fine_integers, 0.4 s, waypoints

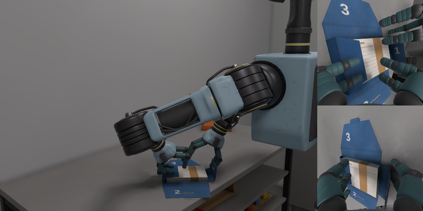R 414 -67 41, 37 30 -88, -62 -63 -47, 92, tips 19 -54 131, 19 54 131, -19 54 131, -19 -54 131. L 430 39 36, -23 -60 -76, -72 -43 55, 36, tips 19 26 110, 19 -26 111, -19 -23 109, -19 26 111. Base. Camera -268 865 496, 68 -70 -20, -72 -70 -1
41369,-6713,4100,-24835,10369,-3191,9224,1855,-5435,13121,1857,5409,13124,-1857,5445,13085,-1857,-5411,13103,42995,3879,3614,21935,-10743,880,3645,1857,2617,11047,1857,-2648,11078,-1857,-2319,10857,-1857,2593,11054,0,0,0

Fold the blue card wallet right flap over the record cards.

41799,-6295,5300,-24820,10364,-3207,9207,1855,-5432,13124,1857,5401,13131,-1857,5472,13101,-1857,-5407,13149,42930,3921,3379,21925,-10684,831,3582,1857,2611,11029,1857,-2581,11009,-1857,-3492,11511,-1857,2620,11064,-40,47,3
